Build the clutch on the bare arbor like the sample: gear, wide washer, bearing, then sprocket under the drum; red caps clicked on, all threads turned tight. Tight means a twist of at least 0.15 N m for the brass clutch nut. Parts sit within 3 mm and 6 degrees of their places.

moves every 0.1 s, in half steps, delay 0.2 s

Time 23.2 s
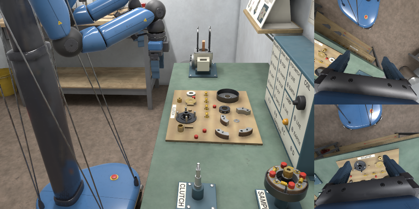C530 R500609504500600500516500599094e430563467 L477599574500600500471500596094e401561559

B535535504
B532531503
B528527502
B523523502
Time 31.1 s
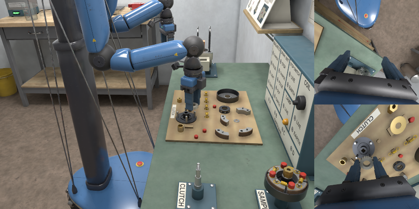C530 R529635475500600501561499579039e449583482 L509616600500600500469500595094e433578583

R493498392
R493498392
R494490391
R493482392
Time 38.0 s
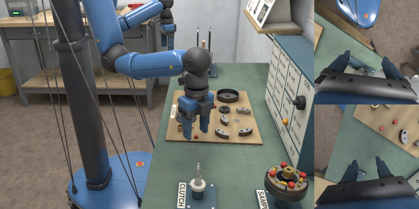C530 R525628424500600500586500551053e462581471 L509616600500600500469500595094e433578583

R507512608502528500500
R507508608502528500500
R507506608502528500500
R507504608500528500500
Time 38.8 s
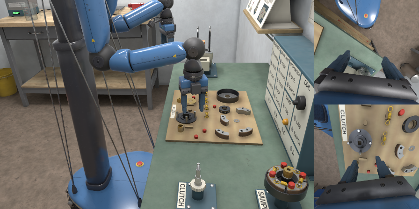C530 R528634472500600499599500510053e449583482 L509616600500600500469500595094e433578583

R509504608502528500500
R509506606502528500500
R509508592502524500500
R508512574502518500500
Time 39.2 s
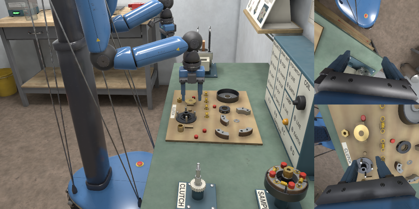C530 R529635496500600499599500489053e451583483 L509616600500600500469500595094e433578583

R505518544502512500500
R503520520
R501514506
hold
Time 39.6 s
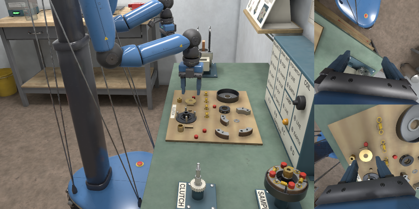C530 R531638512500600499597500475053e455583486 L509616600500600500469500595094e433578583

hold
hold
hold
R498510498
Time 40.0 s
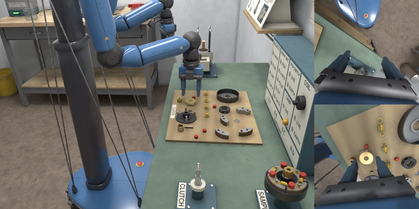C530 R531640513500600500597500474053e455583486 L509616600500600500469500595094e433578583

R498520498
R498528498
R500532498
R500524500
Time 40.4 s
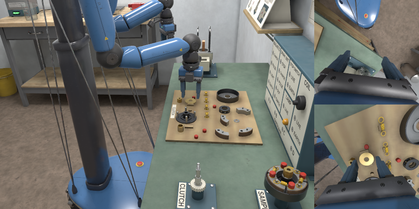C530 R530643513500600500597500474053e455583485 L509616600500600500469500595094e433578583

R500514500
hold
hold
R500500500500500500484
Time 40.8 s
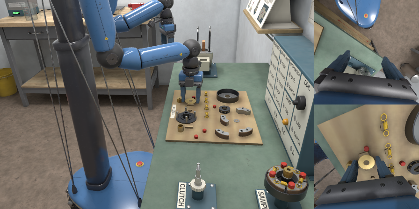C530 R530648512500600500597500474053e455583486 L509616600500600500469500595094e433578583

hold
hold
hold
hold
hold
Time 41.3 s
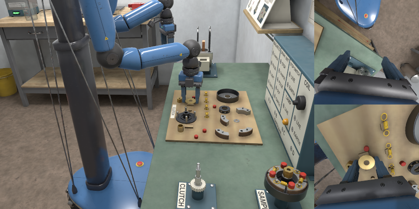C530 R530648512500600500597500474047e455583486 L509616600500600500469500595094e433578583

R500484500
R500466498
R498448486
R497438468
R496458436
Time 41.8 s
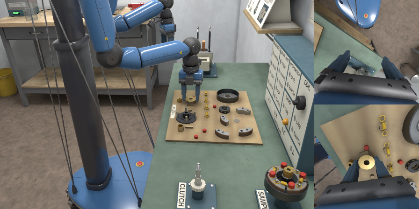C530 R530645512500600500597500474046e455583485 L509616600500600500469500595094e433578583

R495484406
R493496392
R492498390
R492500390
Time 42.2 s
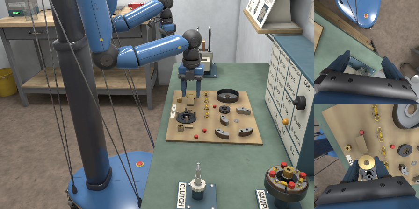C530 R529636499500600501597500474046e451583483 L509616600500600500469500595094e433578583

R492500390
R494500390
R494500390
R494498390
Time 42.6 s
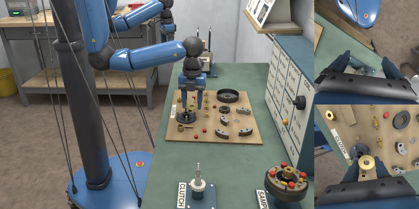C530 R528635475500600501597500474046e448583482 L509616600500600500469500595094e433578583

R494498390
R494492390
R493486392
R493476394
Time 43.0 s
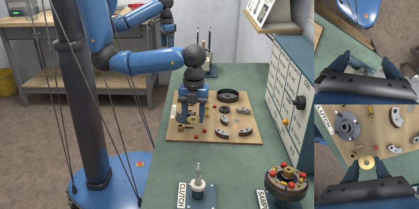C530 R526635451500600501597500474046e452583480 L509616600500600500469500595094e433578583

R493466396
R494456400
R494452400
R494454400
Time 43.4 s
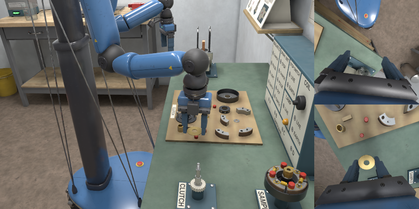C530 R525630427500600501597500474046e460582473 L509616600500600500469500595094e433578583

R494460400
R494474400
R494488402
R494498414
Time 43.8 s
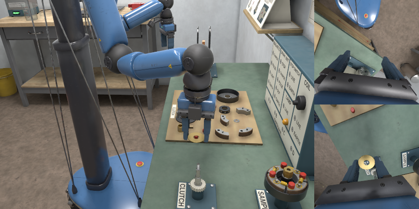C530 R523620405500600500597500474046e468578460 L509616600500600500469500595094e433578583

R497504430
R498504450
R497502470
R498502486
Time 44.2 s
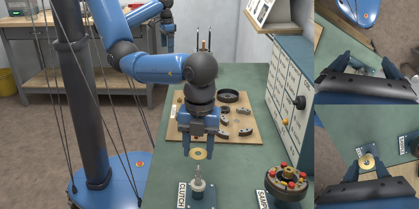C530 R522619386500600501597500474046e474572448 L509616599500600500469500595094e433578583

hold
hold
hold
hold
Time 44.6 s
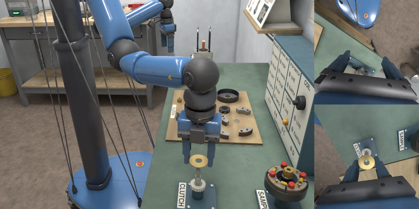C530 R522620381500600500597500474046e474570445 L509616600500600500469500595094e433578583

R500510500
R500524500
R500540500
R500550502
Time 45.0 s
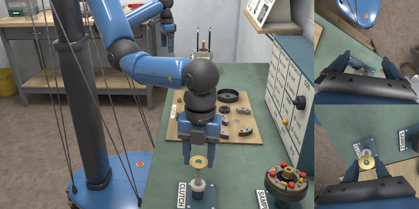C530 R522622382500600500597500474046e474570445 L509616600500600500469500595094e433578583

R500542502
R500528500
R500520500
R500516500
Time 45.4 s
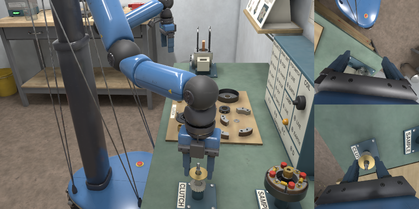C530 R522631382500600500597500474046e474571446 L509616600500600500469500595094e433578583

R500522500
R500528500
R500524500
R500516500
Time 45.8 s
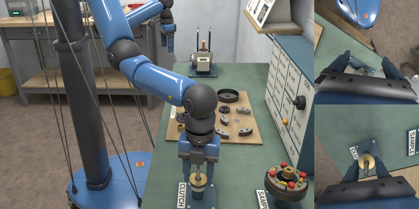C530 R522636382500600500597500474046e474571445 L509616600500600500469500595094e433578583

hold
hold
R500502500500500500511
hold
hold
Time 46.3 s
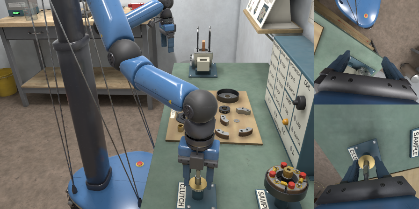C530 R522639382500600500597500474046e474570445 L509616600500600500469500595094e433578583

hold
hold
hold
hold
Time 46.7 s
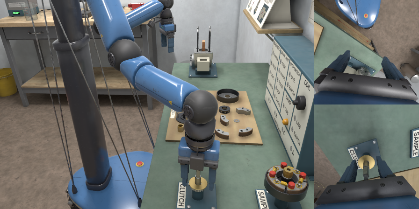C530 R522639382500600500597500474057e475570445 L509616600500600500469500595094e433578583

hold
R498484500
R500466500
R500442500
R500422502
R500416514
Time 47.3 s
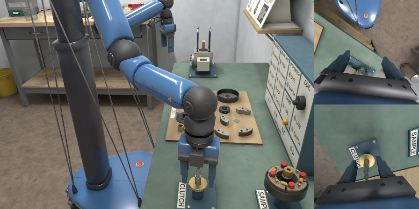C530 R522636382500600500597500474057e474571445 L509616600500600500469500595094e433578583

R499426531500502500500
R494462564500504500500
R493498592502504502476
R492520603502504502500
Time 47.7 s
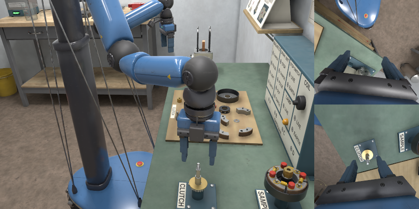C530 R522618385500600499596500474057e473572448 L509616600500600500469500595094e433578583

R492528603500506500500
R492536601500506500500
R494540598502504500500
R493540596502504500500
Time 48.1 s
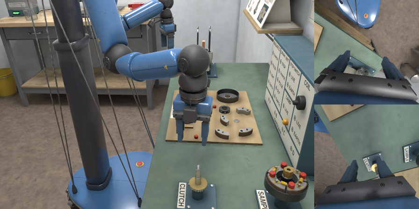C530 R520621406500600500595500470048e466579463 L509616600500600500469500595094e433578583

R491538597500504500500
R492534599500504500500
R492528603502506500500
R492520603502506500500
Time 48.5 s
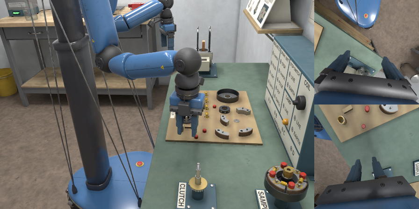C530 R518630428500600499594500467033e455582476 L509616600500600500469500595094e433578583

R494516598502504500500
R495518584500504500500
R496522565
R498524537502502500500
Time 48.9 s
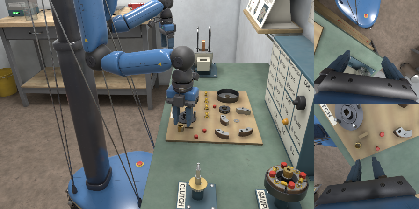C530 R517635450500600500593500463033e445583483 L509616600500600500469500595094e433578583

R498522514
R501512504
hold
hold
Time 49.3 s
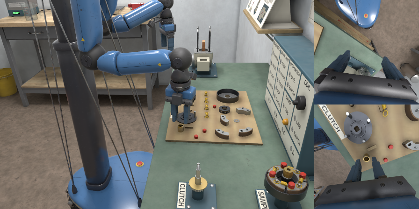C530 R516640460499600500592501461033e440583484 L509616600500600500469500595094e433578583

hold
hold
R498510500
R498520500
R500526500
